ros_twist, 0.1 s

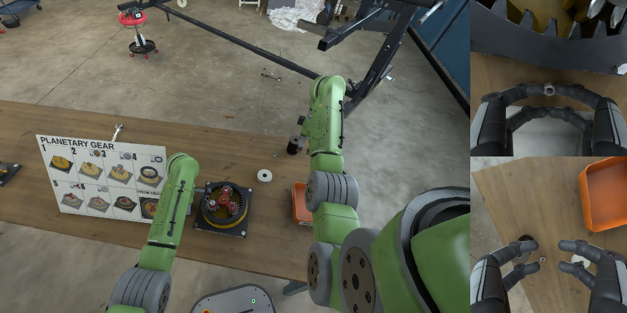R 550 -396 131, 0 0 -100, -82 57 0, 27, tips 19 -21 131, 18 21 131, -18 22 131, -18 -21 130. L 477 89 2, 4 15 -99, -96 26 0, 13, tips 19 16 130, 18 -14 130, -18 -9 127, -18 7 127. Base. Head -13 53. Camera 106 -18 749, 59 -14 -80, -23 -97 0

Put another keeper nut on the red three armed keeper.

right_twist: {linear: {x: 0.000, y: 0.000, z: 0.000}, angular: {x: 0.00, y: 0.00, z: 0.00}}
right_gripper: {position: 0.027}
right_thumb: {thumb_x: 0.000, thumb_y: 0.000, thumb_z: 0.000}
right_index: {index_x: 0.000, index_y: 0.000, index_z: 0.000}
right_middle: {middle_x: 0.000, middle_y: 0.000, middle_z: 0.000}
right_ring: {ring_x: 0.000, ring_y: 0.000, ring_z: 0.000}
left_twist: {linear: {x: -0.017, y: -0.036, z: 0.116}, angular: {x: 0.00, y: 0.00, z: 0.00}}
left_gripper: {position: 0.000}
left_thumb: {thumb_x: 0.000, thumb_y: -0.014, thumb_z: -0.001}
left_index: {index_x: 0.000, index_y: 0.000, index_z: 0.000}
left_middle: {middle_x: 0.000, middle_y: 0.000, middle_z: 0.000}
left_ring: {ring_x: 0.000, ring_y: 0.000, ring_z: 0.000}
cmd_vel: {linear: {x: 0.000, y: 0.000}, angular: {z: 0.00}}
head: {pan: 0.00, tilt: 0.00}
